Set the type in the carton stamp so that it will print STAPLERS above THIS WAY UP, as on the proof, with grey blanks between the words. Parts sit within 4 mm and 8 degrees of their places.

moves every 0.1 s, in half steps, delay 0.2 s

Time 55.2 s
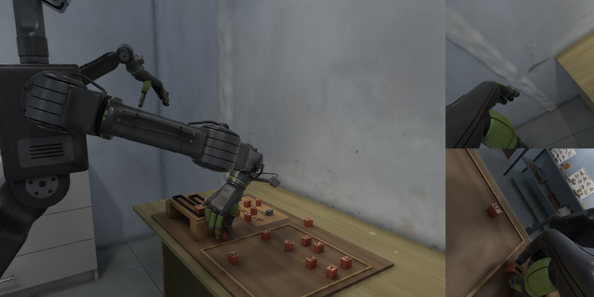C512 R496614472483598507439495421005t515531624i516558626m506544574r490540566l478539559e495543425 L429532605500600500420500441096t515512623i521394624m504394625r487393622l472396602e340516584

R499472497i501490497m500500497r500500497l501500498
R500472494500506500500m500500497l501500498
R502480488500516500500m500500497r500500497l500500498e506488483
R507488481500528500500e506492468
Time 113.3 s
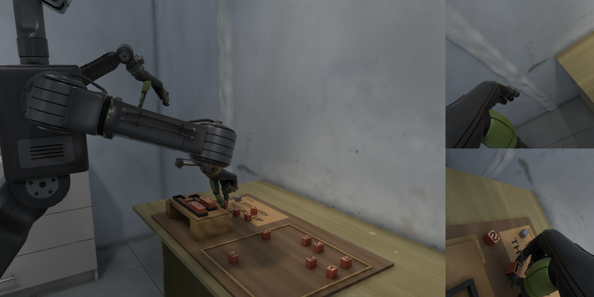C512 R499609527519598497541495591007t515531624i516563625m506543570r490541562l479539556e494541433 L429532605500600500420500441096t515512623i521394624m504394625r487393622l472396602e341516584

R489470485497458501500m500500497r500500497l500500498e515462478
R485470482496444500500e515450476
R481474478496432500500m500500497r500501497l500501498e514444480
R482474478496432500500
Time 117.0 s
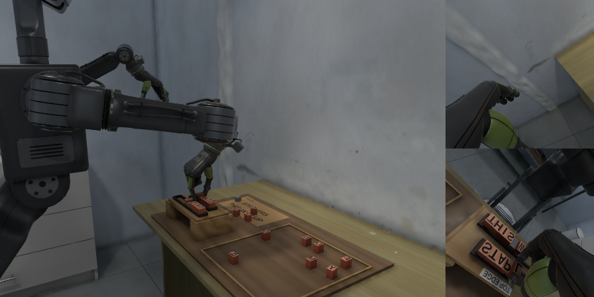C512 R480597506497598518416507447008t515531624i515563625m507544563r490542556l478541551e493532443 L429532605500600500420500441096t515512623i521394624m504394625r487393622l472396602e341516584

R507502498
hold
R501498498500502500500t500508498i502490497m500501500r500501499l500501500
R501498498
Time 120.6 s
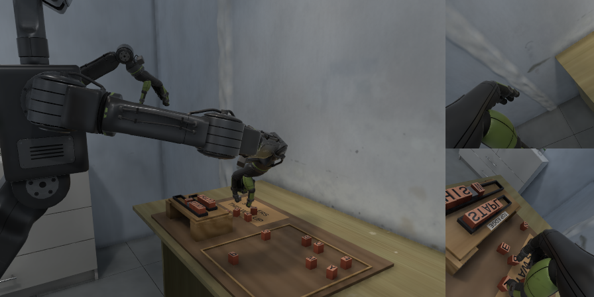C512 R514604507498600505439495579020t515522624i515571626m506543574r490540566l479539559e497536425 L429532605500600500420500440096t515512623i521394624m504394625r487393622l472396602e341517584

R507510498500510500500
hold
hold
hold
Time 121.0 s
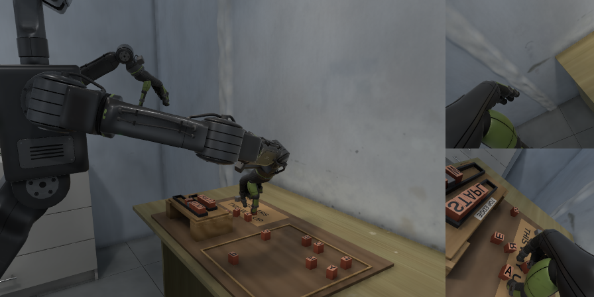C512 R518608507498600504455495589020t515522624i515571626m506543574r490540566l479539559e496538424 L429532605500600500420500441096t515512623i521394624m504394625r487393622l472396602e341517584

R496504494
R491512495500498500500
R493522495
R496524499t501504501i500495500
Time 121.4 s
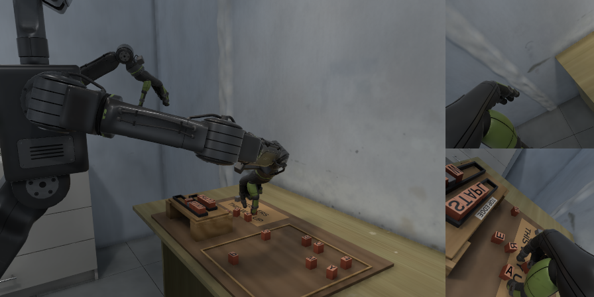C512 R518609507498600504454495589020t515522624i515571626m506543574r490540566l479539559e496539424 L429532605500600500420500441096t515512623i521394624m504394625r487393622l472396602e341517584

R499520497
R499510497503500499500t500504500i499495500
Rt500506500i500494500
Rt500506500i500494500
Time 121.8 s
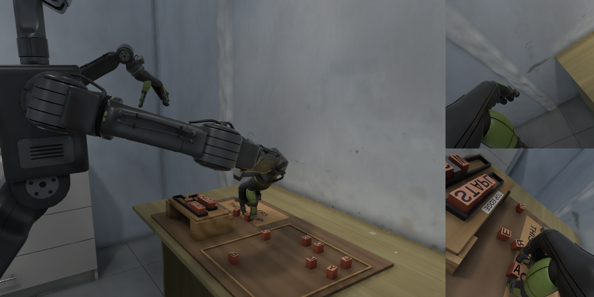C512 R517614506498600504454495588015t515525625i516567626m506543574r490540566l479539559e495542425 L429532605500600500420500441096t515512623i521394624m504394625r487393622l472396602e341517584

R499498497t500505500i500494500
Rt500502499i500497499
Rt500506498i501493498m500500499r500500499l500500499
Rt501510497i502489496m501500497r500500497l501500497
Rt501511497
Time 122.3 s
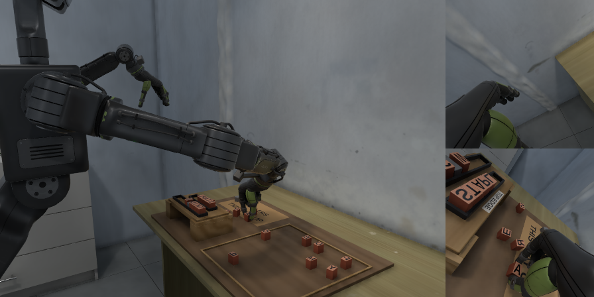C512 R517614506498600505454495588009t515529625i515563626m506543574r490540566l479539559e495542424 L429532605500600500420500441096t515512623i521394624m504394625r487393622l472396602e341517584

R499488497t501511497m500500497r500500497l501501497
R499478497m500500497r500500497l501501497
R499470497i501490497m500500497
R499464497m500500497r500500497l500500498
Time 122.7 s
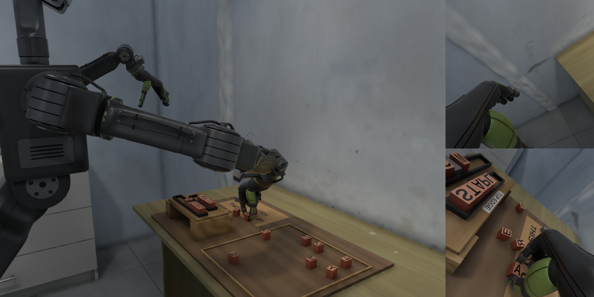C512 R517614506498600505454495588008t515530624i516562625m507543571r490540563l479539556e495542424 L429532605500600500420500441096t515512623i521394624m504394625r487393622l472396602e341517584

R493458497500506500500e511470487
R484456498498514499500m500500497r500501497l500500498
R470454495496526499500
R457454495496536500500m500500497r500501498l500501498
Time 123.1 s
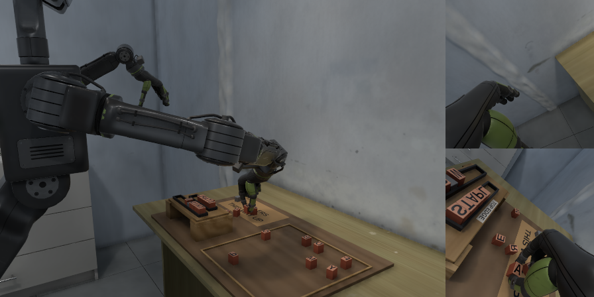C512 R516607507498600505455495589008t515530624i515562625m507544568r490540560l479540554e497537421 L429532605500600500420500441096t515512623i521394624m504394625r487393622l472396602e341517584

R453460495497540501500e509432465
R453472495497542501500m500501498r500501499l500501499
R455476494496540500500
R455478494495538502500
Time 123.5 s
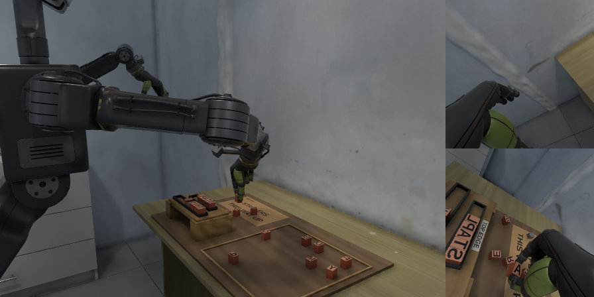C512 R508597506501600502482499598008t515530624i515562625m507544564r490541557l478541551e500521412 L429532605500600500420500441096t515512623i521394624m504394625r487393622l472396602e340516584

R453478495495538502500m500501499r499501499l500501500e499458504
R453482495495540502500e500494496
R456482496496542500500e501520496
R446484495495552502500e504534508
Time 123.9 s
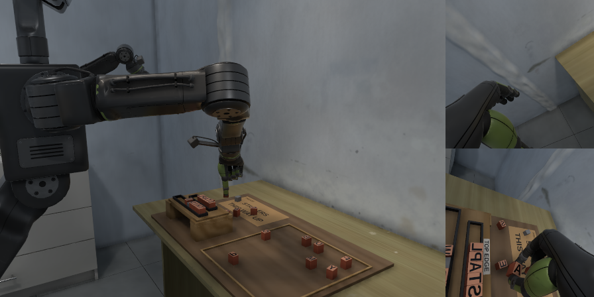C512 R498592505501600497510502599008t515530624i515562625m507545563r490542556l478542551e500512412 L429532605500600500420500440096t515512623i521394624m504394625r487393622l472396602e341517584

R433484496494564504500
R427488496492570504500
R429492497493570502500
R436498495495562502500e491512576
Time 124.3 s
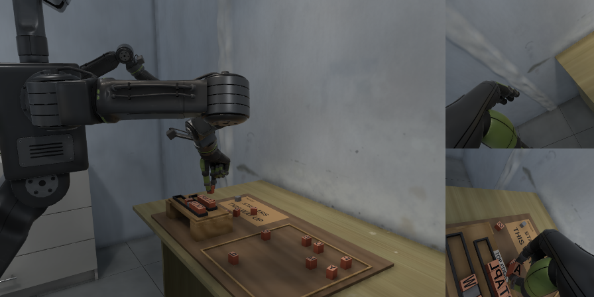C512 R487589505498600494545506589009t515530624i515562625m507546563r490542556l478542551e500517415 L429532605500600500420500441096t515512623i521394624m504394625r487393622l472396602e340516584

R448502496496552505500e487512570
R466506494496536505500e488512549
R479508494497522503500
R489510496497510501500
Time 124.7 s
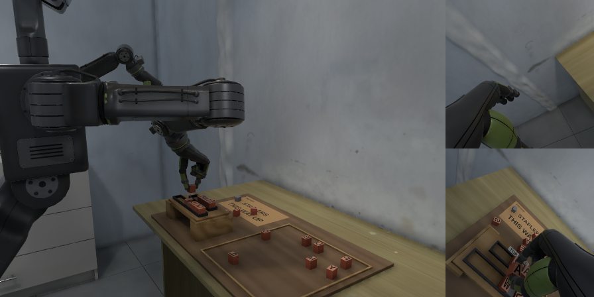C512 R473588505493600493580510560009t515530624i515562625m507546563r490542556l478542551e498520429 L429532605500600500420500440096t515512623i521394624m504394625r487393622l472396602e341517584

R494512498
R498508499
hold
hold
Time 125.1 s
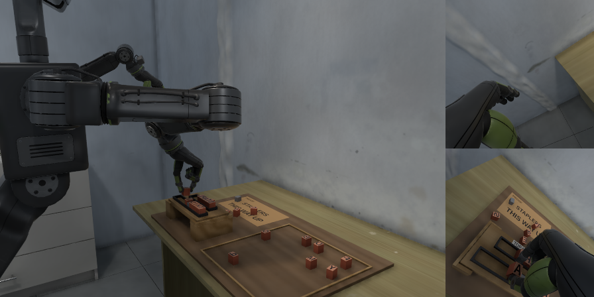C512 R470591504491599492585512551008t515530624i515562625m507546563r490542556l478542551e497523434 L429532605500600500420500441096t515512623i521394624m504394625r487393622l472396602e340516584

R500508496503500499500
R500516496
R500518496503498499500
R501516498
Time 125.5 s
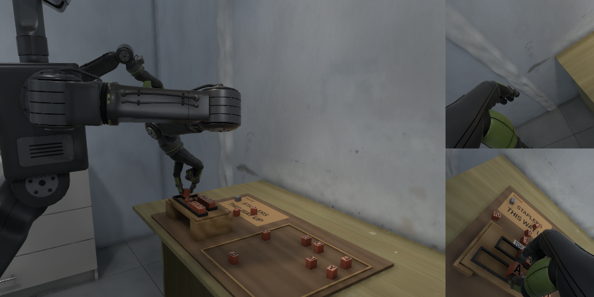C512 R470592504491599493585511551008t515530624i515562625m507546563r490542556l478542551e497523434 L429532605500600500420500441096t515512623i521394624m504394625r487393622l472396602e340516584

R501512498
R501504498
R501500498501500498500
R503500499501500496500
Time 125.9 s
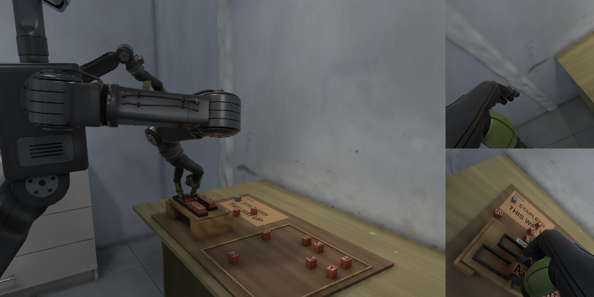C512 R470596504492599494585510552008t515530624i515562625m507546563r490542556l478542551e497526433 L429532605500600500420500441096t515512623i521394624m504394625r487393622l472396602e340516584

R500502496505500491500
R497504490509500486500
R495508490511500483500e496510511
R495506490511500483500e495508513
